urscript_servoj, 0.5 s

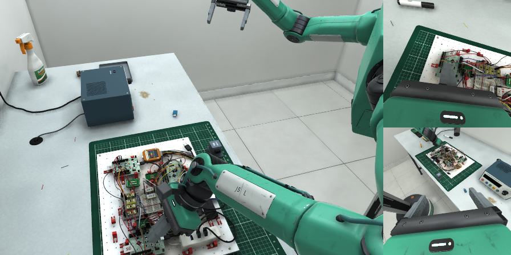R joints 68 29 -38 92 105 -91 135, 606 -72 313, -10 78 -62, 97 21 10, 110. L joints 57 94 -80 119 35 -67 -84, 470 618 45, 42 52 -75, 78 -63 0, 0. Torso joints 629. Camera 211 916 662, 37 -70 -61, -88 -47 0
servoj([1.1951, 0.5008, -0.6591, 1.6026, 1.8353, -1.5868, 2.3631]) # right
rq_move(0) # right
servoj([0.9988, 1.6407, -1.3966, 2.0836, 0.6149, -1.1691, -1.4595]) # left
rq_move(255) # left
set_torso([0.629])

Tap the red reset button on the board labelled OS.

servoj([1.1961, 0.4988, -0.6604, 1.5995, 1.8344, -1.5871, 2.3624]) # right
servoj([0.9769, 1.6171, -1.4115, 2.0456, 0.5862, -1.1382, -1.4397]) # left
